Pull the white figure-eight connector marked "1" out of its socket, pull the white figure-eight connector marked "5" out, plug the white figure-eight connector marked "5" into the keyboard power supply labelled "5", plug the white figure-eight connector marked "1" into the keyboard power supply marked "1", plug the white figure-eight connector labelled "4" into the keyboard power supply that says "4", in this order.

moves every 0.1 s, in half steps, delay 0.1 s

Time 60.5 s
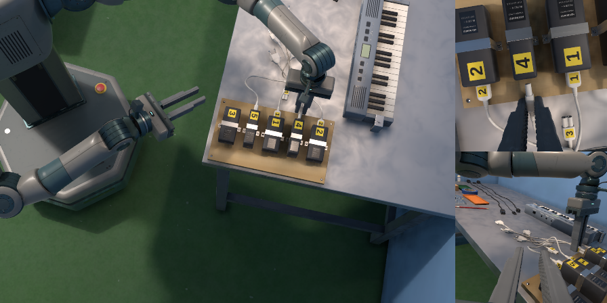C572 R491873412582523553555496417024e361876341 L565901411497599487402500522011e511842484

L496496489498498500500
L494496491
L494496491
L494496491
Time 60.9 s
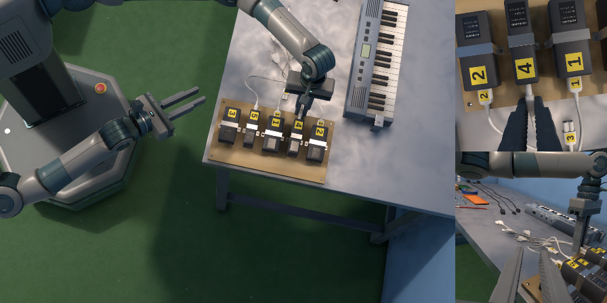C572 R491873412582523553555496417024e361876341 L565900409497599486402500521011e511843483

hold
hold
hold
L498496498
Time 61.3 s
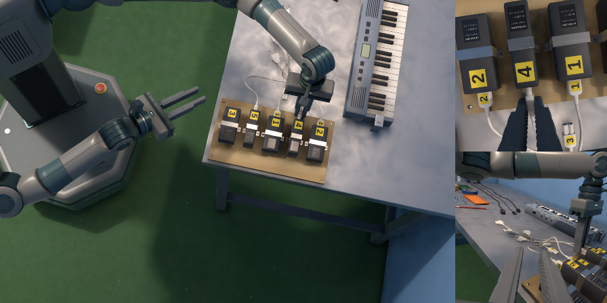C572 R491873412582523553555496417024e361876341 L565900409497599486402500521011e511843482

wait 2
L496496491
L495496483
L492496475
L491496473
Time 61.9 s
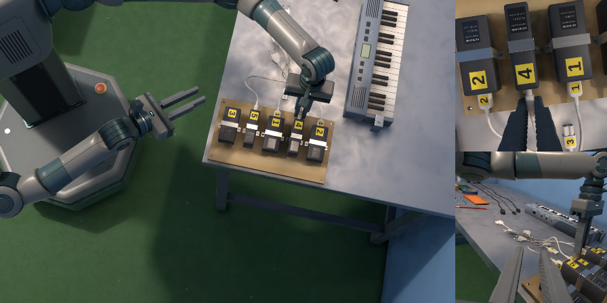C572 R491873412582523553555496417024e361876341 L565900408497599486402500521011e511843481

L491496471
L491496471
L493496473
hold
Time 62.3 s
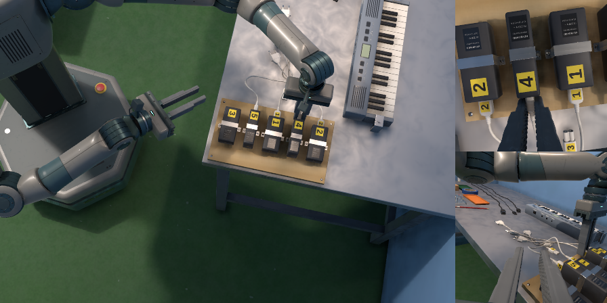C572 R491873413581523553555496417024e361876341 L564900406497599488402500520011e511845478

L495496485
L497496492
L498496498
L498496502
